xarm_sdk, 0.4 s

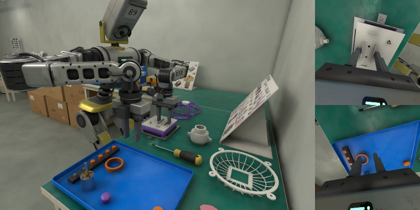R 414 -333 107, 0 1 -100, 100 0 0, 34. L 393 -68 58, 0 0 -100, -100 1 0, 44. Base. Camera 710 -695 375, -47 82 -33, 86 50 3
right.set_servo_cartesian([413.7, -333.3, 106.8, 180.0, -0.3, 89.9])
right.set_gripper_position(261)
left.set_servo_cartesian([393.2, -68.2, 57.8, -179.9, 0.1, -90.3])
left.set_gripper_position(340)
base.move(0.0, 0.0, 0.0)

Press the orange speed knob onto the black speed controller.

right.set_servo_cartesian([413.7, -333.3, 106.7, 180.0, -0.3, 89.9])
left.set_servo_cartesian([392.7, -68.4, 82.0, -179.4, 0.0, -90.3])
base.move(-0.1, 0.0, 0.0)
